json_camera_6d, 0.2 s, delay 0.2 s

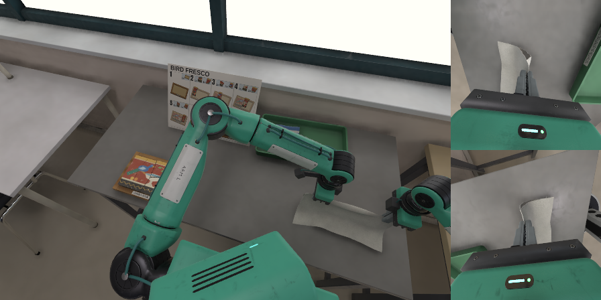R 527 222 707, 4 56 83, -36 78 -51, 2. L 317 161 759, 4 55 84, 37 -79 50, 2. Base. Camera 838, -4 -55 -84
{"right": {"position": [0.527, 0.222, 0.707], "rotation": [0.931, 0.277, -0.236, -0.361, 0.782, -0.507], "gripper": 0.002}, "left": {"position": [0.317, 0.161, 0.759], "rotation": [-0.930, -0.284, 0.235, 0.366, -0.787, 0.498], "gripper": 0.002}, "base": [0.000, 0.000, 0.000]}

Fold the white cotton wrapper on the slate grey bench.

{"right": {"position": [0.551, 0.204, 0.785], "rotation": [0.931, 0.276, -0.237, -0.361, 0.786, -0.501], "gripper": 0.004}, "left": {"position": [0.341, 0.142, 0.836], "rotation": [-0.930, -0.283, 0.235, 0.365, -0.790, 0.493], "gripper": 0.004}, "base": [0.000, 0.000, 0.000]}
